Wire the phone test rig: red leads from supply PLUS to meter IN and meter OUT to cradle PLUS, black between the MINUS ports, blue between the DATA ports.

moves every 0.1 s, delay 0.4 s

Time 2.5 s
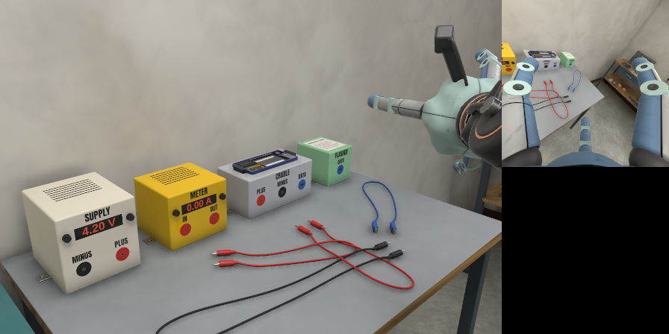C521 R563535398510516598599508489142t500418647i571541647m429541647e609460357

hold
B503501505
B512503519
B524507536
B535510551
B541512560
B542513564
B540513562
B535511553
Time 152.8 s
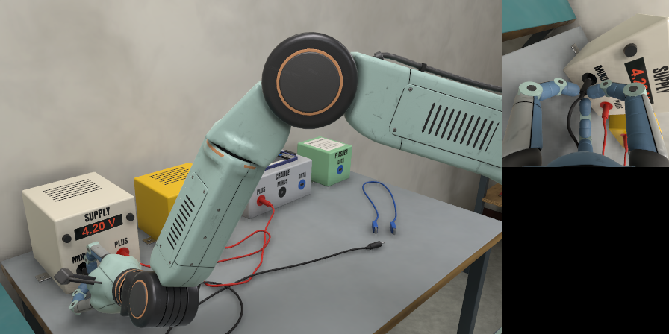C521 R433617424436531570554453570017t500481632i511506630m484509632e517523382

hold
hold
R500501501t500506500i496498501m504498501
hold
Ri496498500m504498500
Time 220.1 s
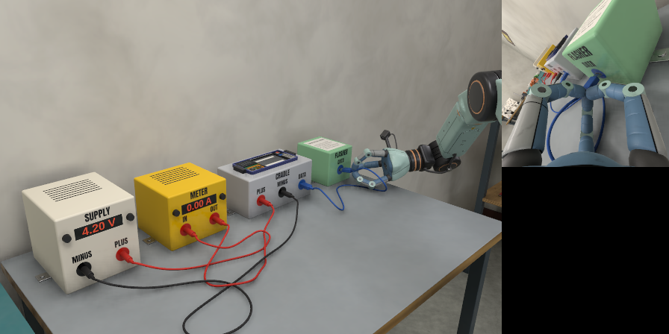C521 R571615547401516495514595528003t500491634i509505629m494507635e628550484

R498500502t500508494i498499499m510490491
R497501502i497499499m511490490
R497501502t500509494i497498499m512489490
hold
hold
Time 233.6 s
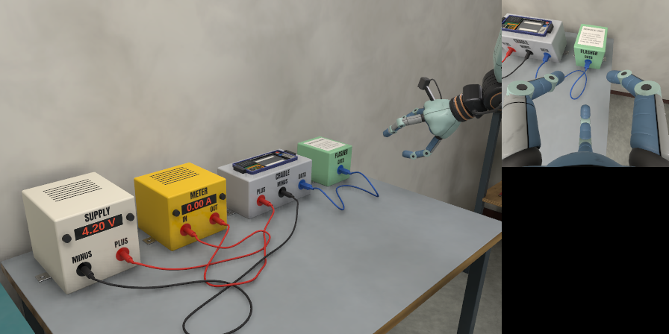C521 R594585526436557552576539552073t500456647i539522647m462522647e624477447

hold
hold
hold
hold
hold
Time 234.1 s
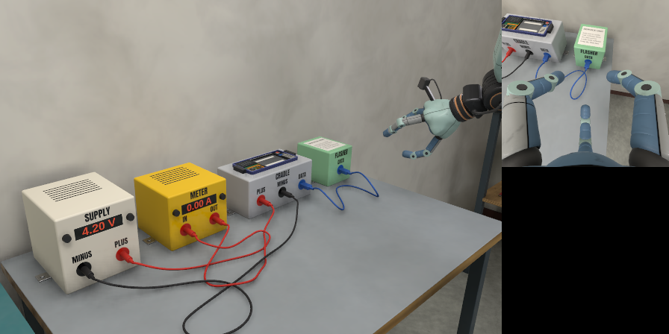C521 R594585526436557552576539552073t500456647i539522647m462522647e624477447

done
